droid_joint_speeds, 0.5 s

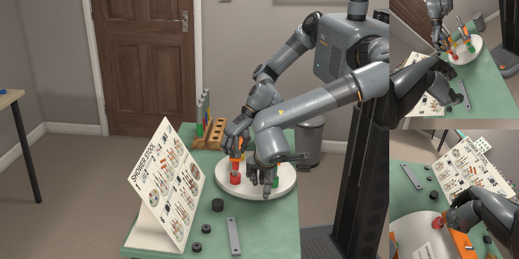R joints 37 23 -68 109 9 -80 66, 479 78 164, -1 1 -100, 96 29 -1, 29, tips 17 25 123, 26 70 124, 6 72 124, -14 43 56. L joints 82 91 -103 90 147 -64 -98, 485 399 232, 1 0 -100, 0 100 0, 49, tips 17 -14 123, 27 -79 125, 6 -79 125, -13 -40 67. Torso joints 718. Base. Camera 801 1314 916, -12 -88 -46, -99 15 -3

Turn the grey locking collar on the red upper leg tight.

[-0.07, -0.64, 0.13, -0.55, -0.42, -0.88, 0.99, 0.86, 0.000, 0.007, -0.002, 0.000, 0.000, 0.000, 0.000, 0.000, 0.000, 0.000, 0.000, 0.000, 0.00, 0.00, 0.00, 0.01, 0.00, 0.00, 0.01, 0.49, 0.000, 0.000, 0.000, 0.000, 0.000, 0.000, 0.000, 0.000, 0.000, 0.000, 0.000, 0.000, 0.000, 0.000, 0.000, 0.000]
